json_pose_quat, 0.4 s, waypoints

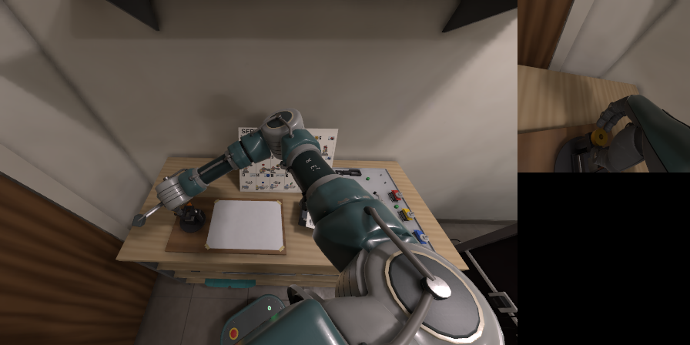R 538 80 127, 0 -2 -100, 94 35 -1, 30, tips 15 24 125, 24 69 125, 7 69 126, -10 39 64, -22 39 59. Base. Head -29 50. Camera 122 -40 703, 56 -31 -77, -49 -87 0
{"arm": {"position": [0.538, 0.080, 0.127], "rotation": [0.004, 0.568, 0.823, -0.006], "gripper": 0.030, "thumb": [0.015, 0.024, 0.125], "index": [0.024, 0.069, 0.125], "middle": [0.007, 0.069, 0.126], "ring": [-0.010, 0.039, 0.064], "little": [-0.022, 0.039, 0.059]}, "base": [0.000, 0.000, 0.000], "head": [-0.507, 0.871]}

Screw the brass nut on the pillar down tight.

{"arm": {"position": [0.540, 0.078, 0.127], "rotation": [-0.001, 0.285, 0.959, -0.004], "thumb": [0.014, 0.024, 0.124], "ring": [-0.010, 0.040, 0.065], "little": [-0.021, 0.039, 0.059]}, "head": [-0.506, 0.872]}
